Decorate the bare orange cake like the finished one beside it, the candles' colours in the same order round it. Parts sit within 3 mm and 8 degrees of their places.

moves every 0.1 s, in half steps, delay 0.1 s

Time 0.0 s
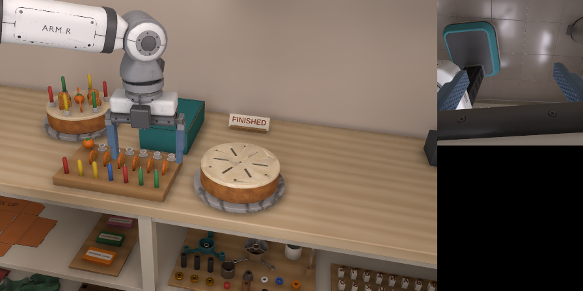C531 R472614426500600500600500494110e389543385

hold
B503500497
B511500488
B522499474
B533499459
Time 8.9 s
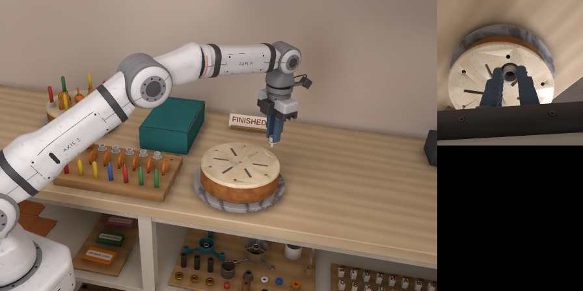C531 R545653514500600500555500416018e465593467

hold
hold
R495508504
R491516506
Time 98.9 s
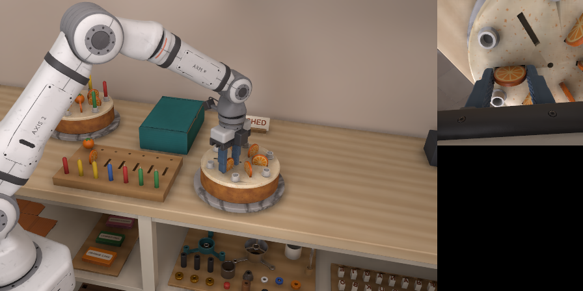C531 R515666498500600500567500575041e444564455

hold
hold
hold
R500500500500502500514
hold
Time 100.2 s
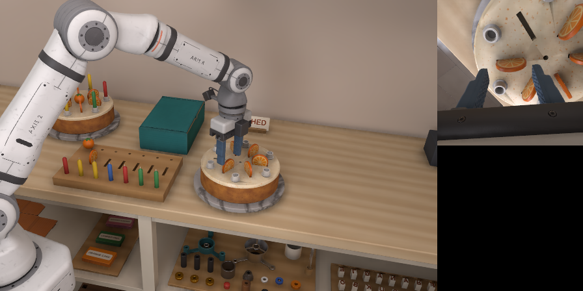C531 R514655498501600500566500575056e441561453

R427468520500488500500
R405480526500486500500
R396490529500486500500
R391498528499484502500
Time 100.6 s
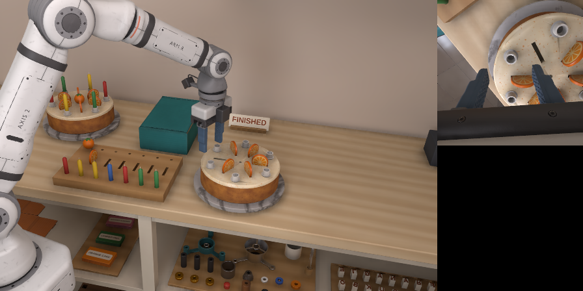C531 R497651503501600500559500580056e429554452

R391502528500484503500
R393504530500484503500
R393506530500484500500
R392508531500484500500
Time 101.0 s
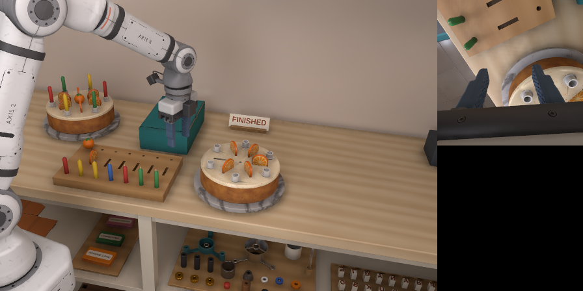C531 R475652509500600500550500587056e417550450

R393512530502484501500
R394512528500484503500
R394514528500484500500
R393516530500484500500
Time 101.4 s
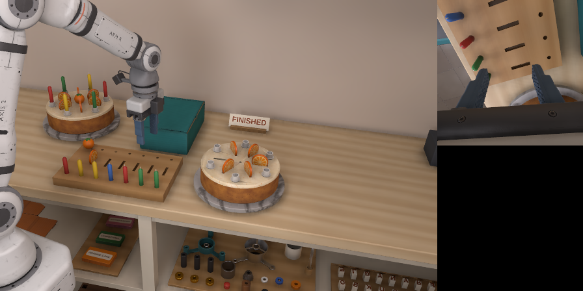C531 R453654515501600500540500592056e409547449

R393520530500484500500
R396522529500484503500
R397524530500484503500
R400530527500484503500
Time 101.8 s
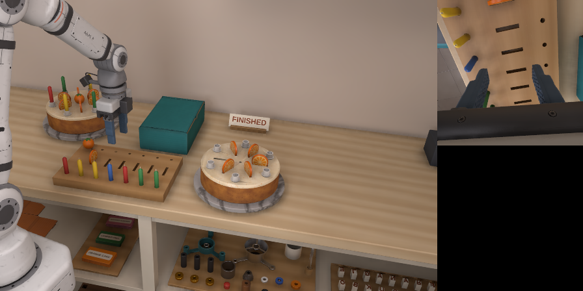C531 R432659521500600500529500596056e402547451

R412536524500486500500
R431540518500488500500
R456538512502492501500
R481532506
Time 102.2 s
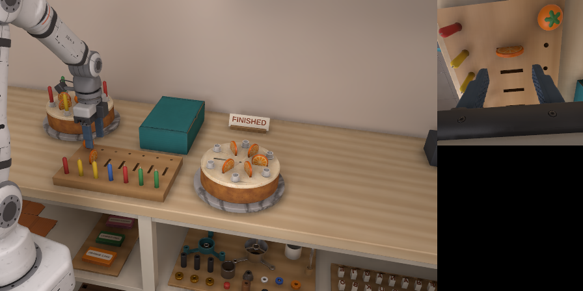C531 R417666525501600500521500598056e399548456

R496522499
hold
hold
R500498500500500500500
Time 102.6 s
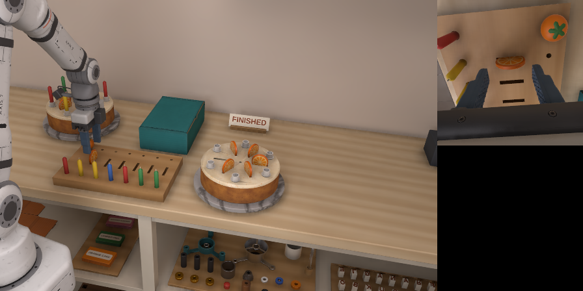C531 R417669525500600500521500598056e399549458

hold
R500502500
R499514502
R499528502
R499542502
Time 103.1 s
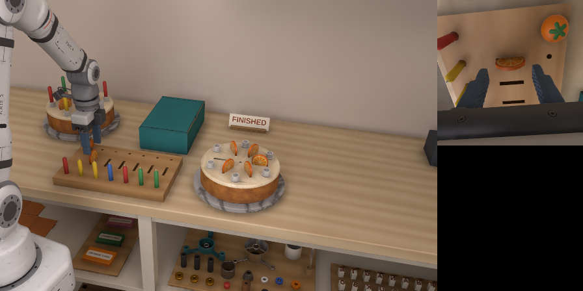C531 R417672525500600500521500598056e400550460

R500546500
R500536500
R500522500
hold
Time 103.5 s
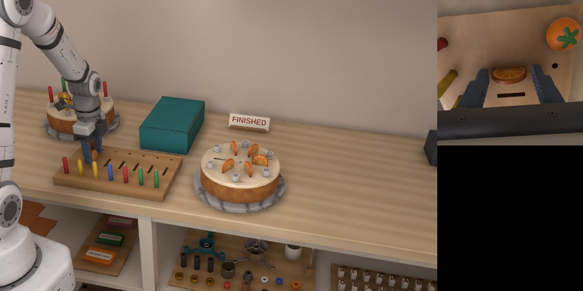C531 R417679525500600500521500598056e401552465

hold
hold
R500500500500500500486
hold
hold
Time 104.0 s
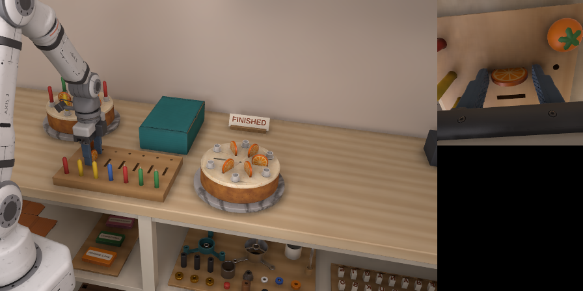C531 R417680525500600500521500598047e401552465

hold
hold
hold
R500488500
R500472500500502500500
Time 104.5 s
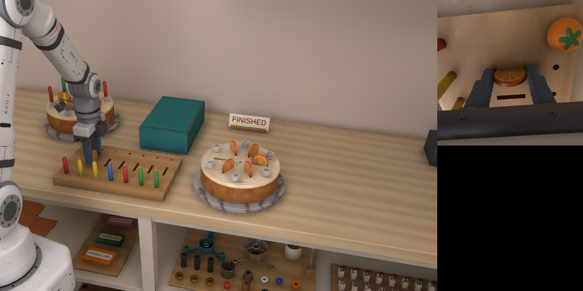C531 R417679525500600500521500598043e401552465

R507446498500512500500
R520424497500526500500
R538414493500536500500
R556416492500540500500
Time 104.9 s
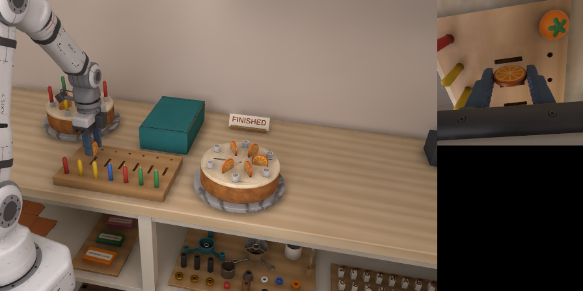C531 R419668525500600500532500595042e400548456

R571428488500542500500
R558452493500530500500
hold
R503498500498502499500
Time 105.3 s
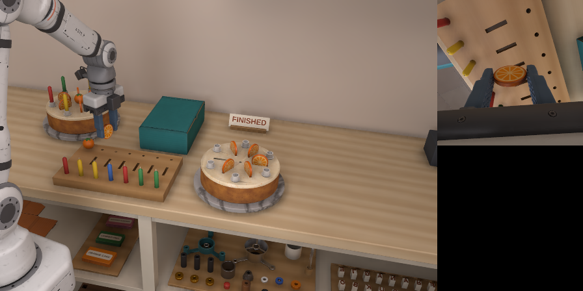C531 R431655523500600501554500584042e402547450

hold
R500500500
R501496498500502500500
R508482499500508500500
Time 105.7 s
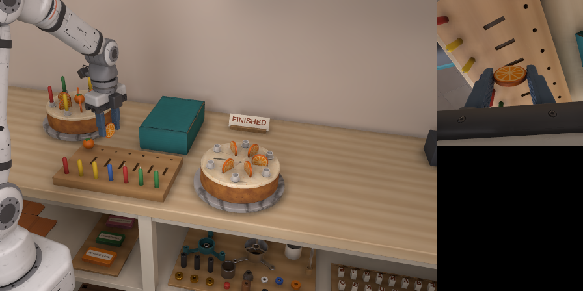C531 R431655523500600500554500584042e402547450

R520462497500516500500
R548446493500526500500
R576440489500534500500
R598446486500540500500
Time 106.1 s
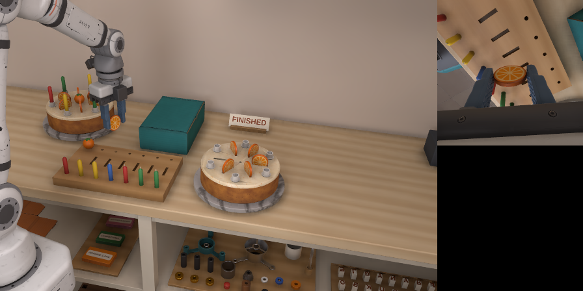C531 R439646522500600500567500574042e403546447

R605456484500542500500
R610468483500542500500
R612474484500542500500
R613484482498542499500
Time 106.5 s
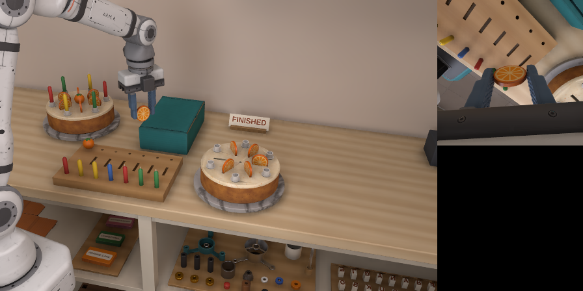C531 R461638518499600500586500551042e410547448

R615490484498540499500
R613498482498540499500
R615506484501542498500
R613518482501542498500
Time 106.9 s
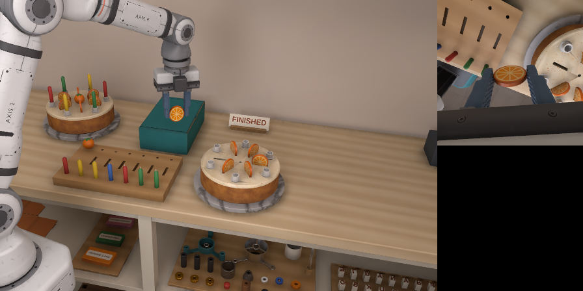C531 R484637515499600500597501525042e421552453

R610530483501540498500
R601548486498540499500
R587564488498540499500
R563574490498538499500
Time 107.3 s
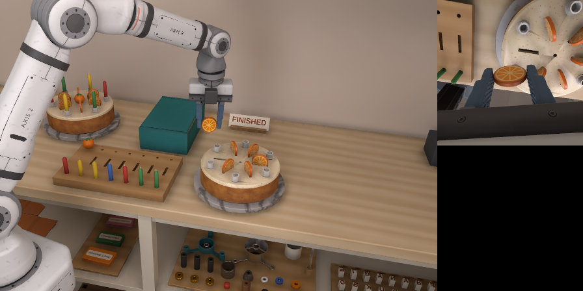C531 R505646512499600500600501496042e435560458

R539574492501532498500
R517558498501522498500
R506538499
R500518500500504500500
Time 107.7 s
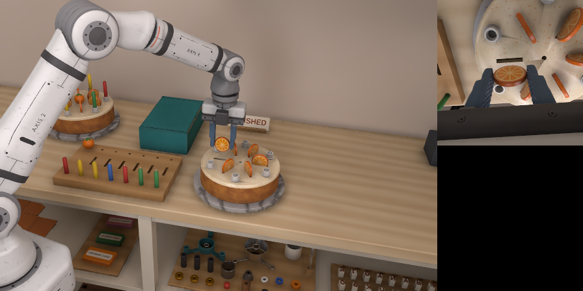C531 R510658511500600500598500480042e441564460

hold
hold
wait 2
R498506499
R498514499
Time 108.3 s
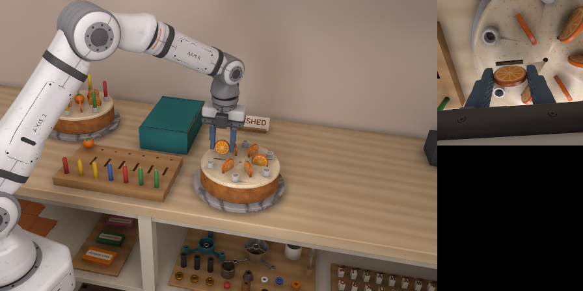C531 R510659511500600500598500479042e441565460

R498520499
R500518500
R500516500
R498516499
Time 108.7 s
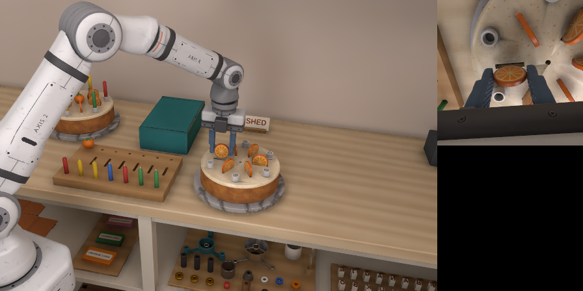C531 R510663511500600500598500479042e442566461

R498514499
R500512500
R500508500
R500506500
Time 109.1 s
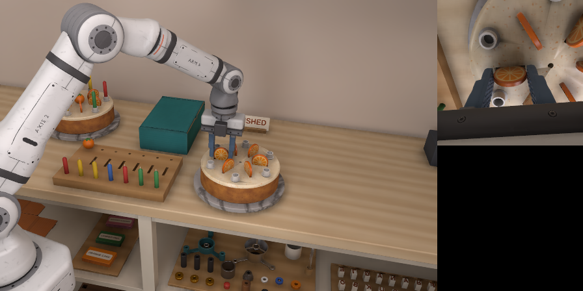C531 R510666511500600500598500479042e443566461

hold
hold
hold
R500500500500500500513
hold
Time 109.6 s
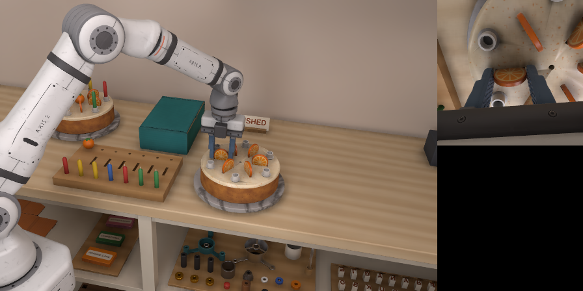C531 R510666511500600500598500479042e443566462

hold
hold
R500488500
R500470500
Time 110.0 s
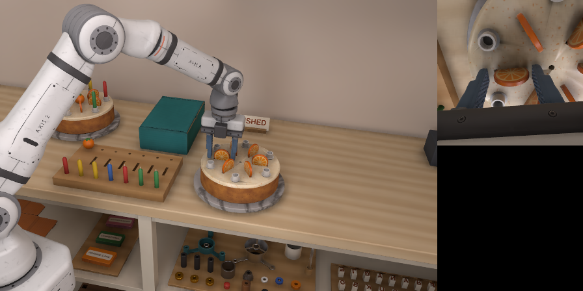C531 R510666511500600500598500479055e443566461

R500452500
R498440499
R482442504
R454456515500504500500
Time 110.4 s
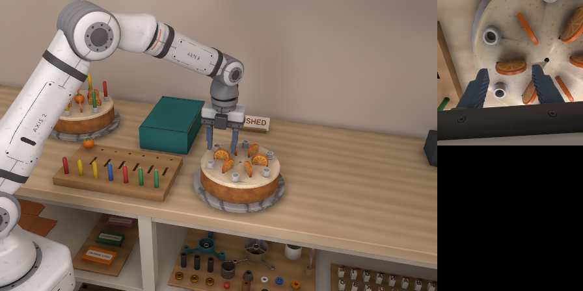C531 R510656511500600500598500479055e439563459

R422474524500506500489
R402486531500508500500
R393496532500508500500
R390502533500508500500
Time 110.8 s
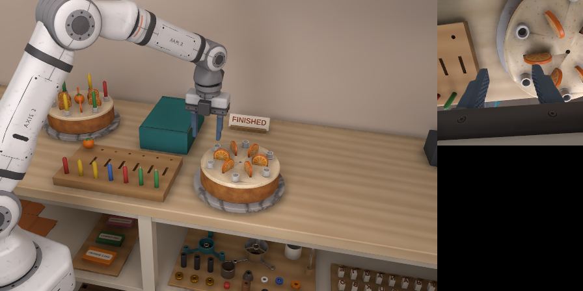C531 R494651516500600500597500475047e428557458

R390506533499508502500
R390508533499508502500
R392512534500508500500
R392514534500508500500
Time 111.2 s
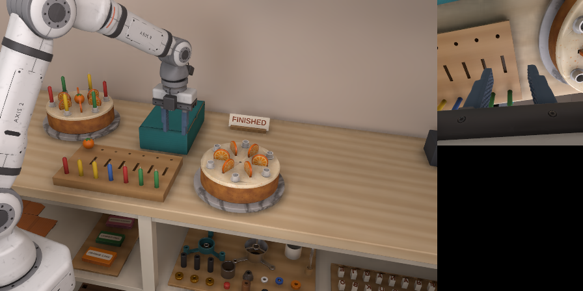C531 R472653523500600500595500470044e418553458

R390514533500508500500
R390514533502506501500
R392516534502506501500
R393516532500508503500
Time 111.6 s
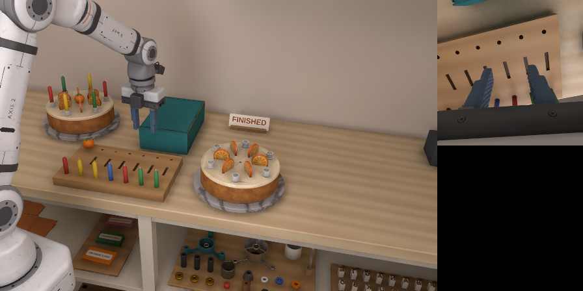C531 R450656530501600500594499465044e409551459

R393520532499508502500
R393522532500508500500
R393524532500508500500
R396524532502508501500
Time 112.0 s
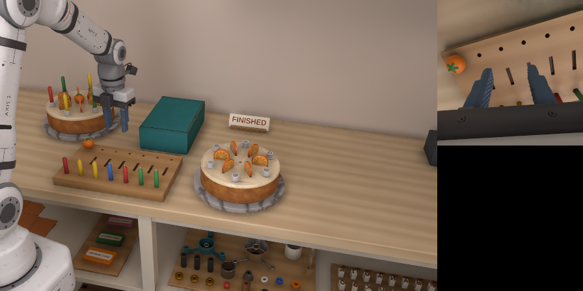C531 R428660536501600500591499459044e402551463

R408528529502506501500
R425530524500506503500
R451530516499504502500
R477526508
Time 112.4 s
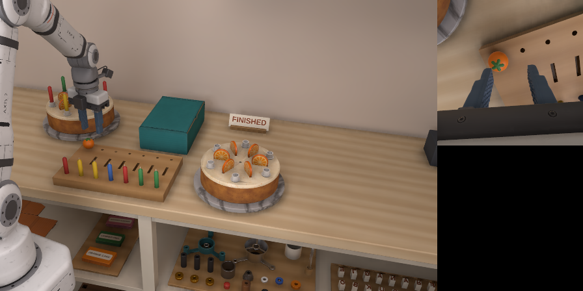C531 R410666542500600500589500455044e398553468

R494520501
hold
hold
hold
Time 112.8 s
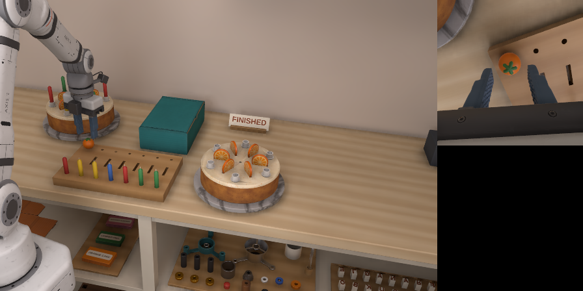C531 R409669542500600500589500455044e398554470

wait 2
R498508499
R498520499
R498536499
R499544502
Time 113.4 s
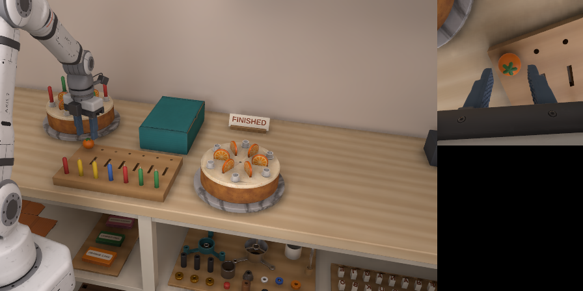C531 R409672542500600500589500455044e398555472

R500536500
R500520500
hold
hold
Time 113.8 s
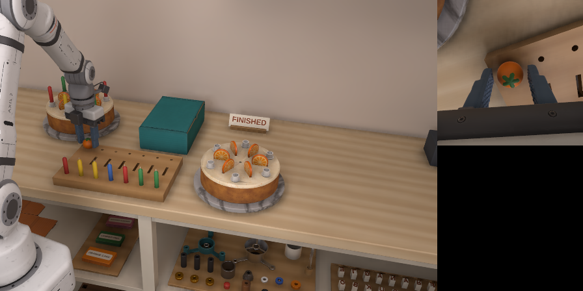C531 R409678542500600500589500455044e398557475

R500500500
R500500500500500500460
R500500500500500500460
R500500500500500500460
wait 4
R500500500500500500460
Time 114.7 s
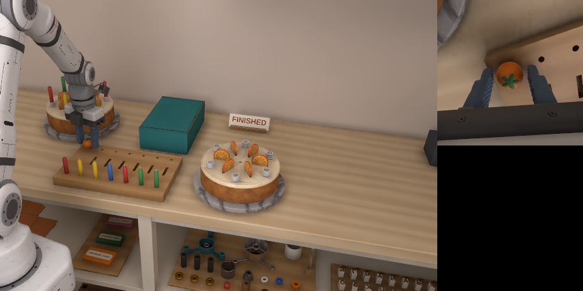C531 R409678542500600500589500455038e398557475

R500500500500500500466
hold
R500490500
R500472500
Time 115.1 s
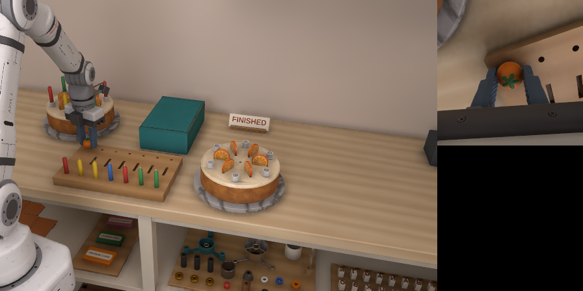C531 R409678542500600500589500455032e398557475

R503446500
R508422496500502500500
R529412492500504500500
R558420483500506500500
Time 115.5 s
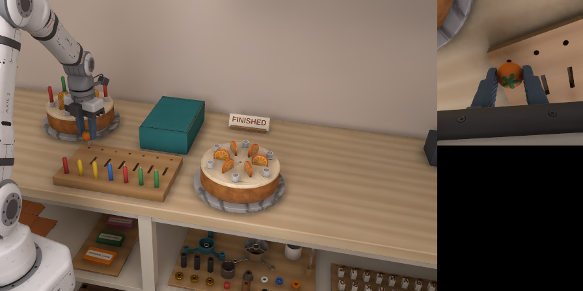C531 R410666542500600500589500454032e398553467

R584438475500506500500
R599452472500506500500
R603464470500508500500
R607472468498508499500
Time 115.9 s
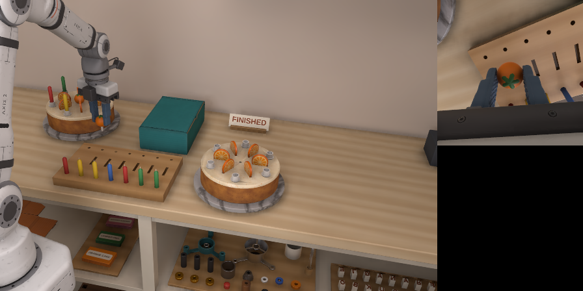C531 R427654537499600500587501451032e403550459

R608478469498506499500
R608482469501506498500
R607486468501506498500
R608488466498508499500
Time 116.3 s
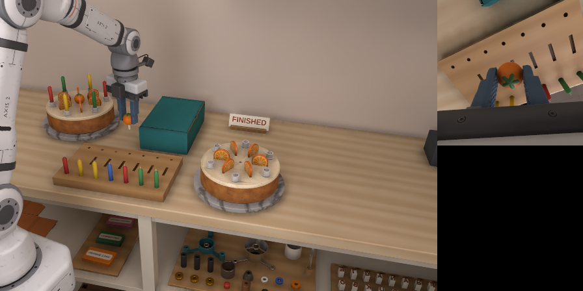C531 R448650531500600501584501446032e410550457

R610490467498508499500
R610492470500506500500
R608494469501506498500
R608496469501506498500
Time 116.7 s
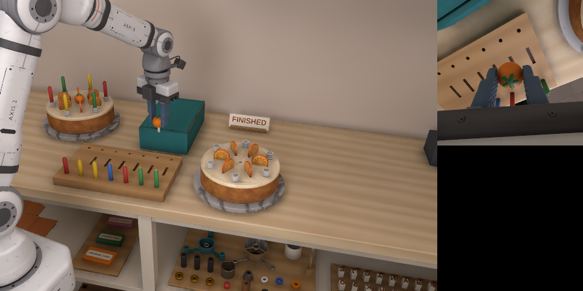C531 R470648524499600500582501443032e419553457

R610498467498508499500
R610500467498508499500
R610502467500506500500
R608504469501506498500
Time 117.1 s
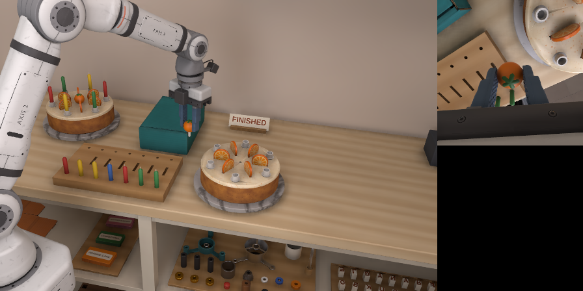C531 R493648517500600500579500438032e430558458

R608506469500506500500
R607510468498508499500
R596514472
R578518476501506498500
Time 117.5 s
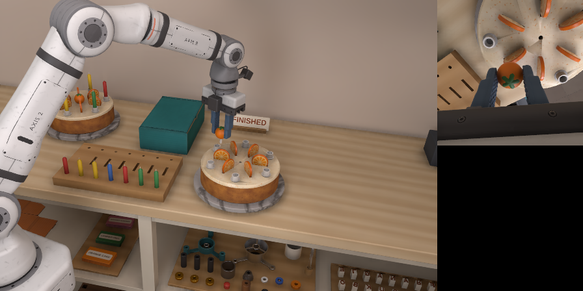C531 R514649511499600500576500435032e444566460

R551520486
R523522492
R506520499
hold
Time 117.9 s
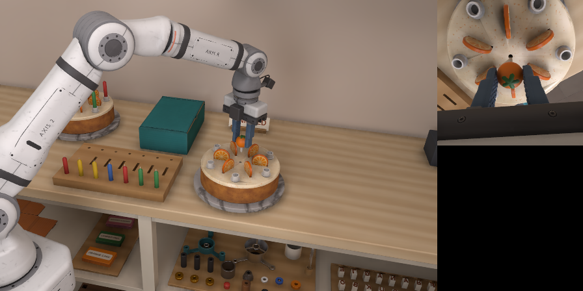C531 R523654508500600501575501433032e448570460

hold
hold
hold
hold
R501516498
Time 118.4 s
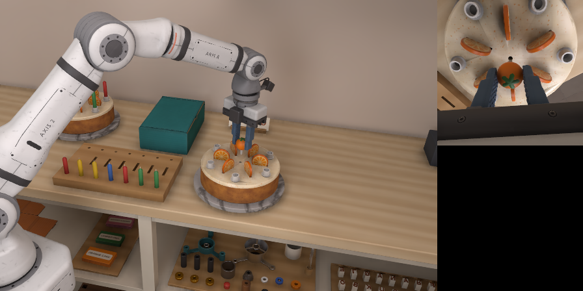C531 R523654508500600500575500433032e448570460

R501530498
R501534498
R500524500
R498520499
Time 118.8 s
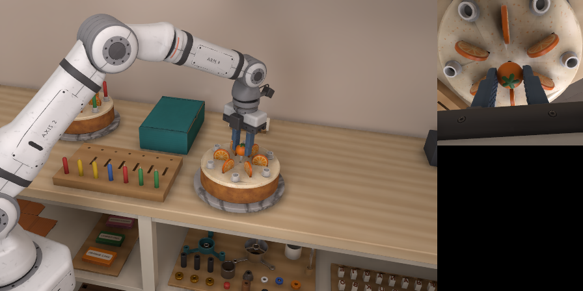C531 R524660508500600500575500433032e450571461

R498520499
R500520500
R500518500
R500514500
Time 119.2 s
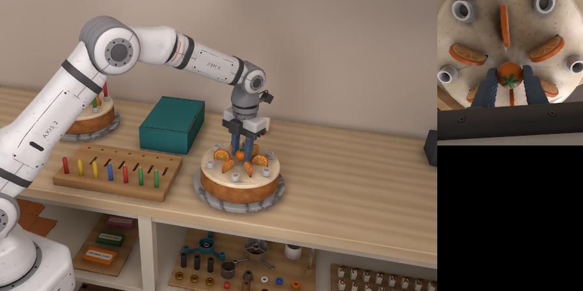C531 R523664508500600500575500433032e451572461

R500508500
hold
hold
R500500500500500500510
R500500500500500500506
